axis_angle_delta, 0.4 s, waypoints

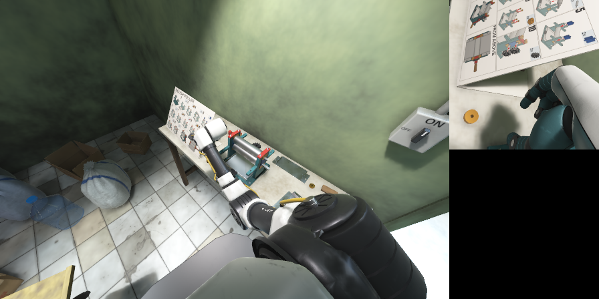R 558 -309 147, -1 -6 -100, 95 -32 1, 21, tips 15 21 124, 16 72 125, 6 43 74, -10 40 66, -21 39 59. Base. Head -34 47. Camera 58 -47 720, 56 -38 -73, -56 -83 0

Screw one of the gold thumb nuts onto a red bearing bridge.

position: 0.3 1.1 -6.9; rotation: 0.34 -0.07 -0.94 9.8; gripper: 2.2; thumb: 0.0 0.0 0.0; index: 0.0 0.0 0.0; middle: 0.0 0.0 -0.1; ring: 0.0 0.0 0.0; little: 0.0 -0.1 -0.1
base: 0.0 0.0 0.0
head: 0.1 -0.1
